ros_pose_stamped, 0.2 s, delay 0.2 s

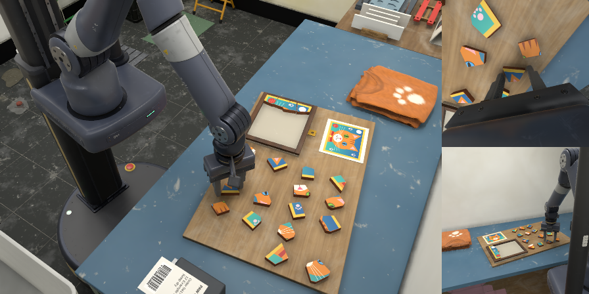R 499 58 33, 1 0 -100, -43 -90 -1, 50. Base. Camera 844 -360 798, -44 49 -75, 75 67 0
pose: {position: {x: 0.4992, y: 0.0581, z: 0.0335}, orientation: {x: -0.975, y: 0.222, z: -0.003, w: 0.002}}
gripper: {position: 0.0503}
base: {forward: 0.0000, left: 0.0000, turn_left: 0.000}

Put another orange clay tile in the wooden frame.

pose: {position: {x: 0.4992, y: 0.0582, z: 0.0337}, orientation: {x: -0.975, y: 0.222, z: -0.003, w: 0.002}}
gripper: {position: 0.0393}
base: {forward: -0.0002, left: 0.0000, turn_left: 0.000}
